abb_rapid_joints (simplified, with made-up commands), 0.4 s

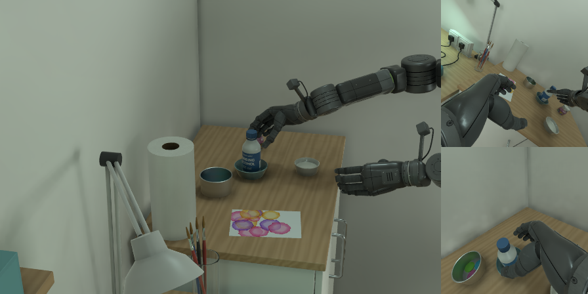R joints 84 15 -88 56 31 -59 131, 763 -116 115, 59 37 -71, 54 -84 1, 81, tips 15 -1 124, 21 94 125, 4 95 125, -13 95 122, -27 95 107. L joints 23 31 -35 132 -4 -66 117, 491 93 145, 60 -71 -38, -77 -64 -2, 74, tips 15 -2 124, 21 -91 126, 4 -91 126, -13 -92 122, -28 -93 108. Torso joints 295. Camera 462 1699 972, 20 -88 -44, -98 -22 -1
T_ROB_R: MoveAbsJ [84.0,15.1,-87.7,55.7,31.4,-59.3,130.6], v10, fine, tool0;
T_ROB_R: g_MoveTo 81.0;
T_ROB_R: Set_thumb [15.2,-1.4,124.2];
T_ROB_R: Set_index [20.7,94.3,125.3];
T_ROB_R: Set_middle [3.6,94.9,125.4];
T_ROB_R: Set_ring [-12.9,94.9,121.5];
T_ROB_R: Set_little [-27.4,95.3,106.9];
T_ROB_L: MoveAbsJ [22.7,31.1,-35.0,131.7,-4.3,-66.4,117.0], v10, fine, tool0;
T_ROB_L: g_MoveTo 74.0;
T_ROB_L: Set_thumb [14.9,-2.2,124.4];
T_ROB_L: Set_index [20.9,-91.4,125.9];
T_ROB_L: Set_middle [4.3,-91.1,125.6];
T_ROB_L: Set_ring [-13.0,-91.9,121.6];
T_ROB_L: Set_little [-27.9,-93.1,107.8];
Set_torso [295.2];

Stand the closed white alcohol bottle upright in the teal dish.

T_ROB_R: MoveAbsJ [90.5,21.6,-85.1,67.6,36.4,-68.0,127.4], v300, fine, tool0;
T_ROB_R: g_MoveTo 79.9;
T_ROB_R: Set_thumb [15.2,-0.4,124.3];
T_ROB_R: Set_index [20.5,94.1,125.4];
T_ROB_R: Set_middle [3.6,94.8,125.4];
T_ROB_R: Set_ring [-12.8,95.2,121.5];
T_ROB_R: Set_little [-27.4,94.7,107.4];
T_ROB_L: MoveAbsJ [22.9,31.1,-35.0,131.7,-4.2,-66.6,116.9], v10, fine, tool0;
T_ROB_L: g_MoveTo 74.5;
T_ROB_L: Set_thumb [14.7,-2.4,124.4];
T_ROB_L: Set_index [20.9,-91.6,125.9];
T_ROB_L: Set_middle [4.3,-91.3,125.6];
T_ROB_L: Set_ring [-13.0,-92.1,121.5];
T_ROB_L: Set_little [-27.8,-93.3,108.1];
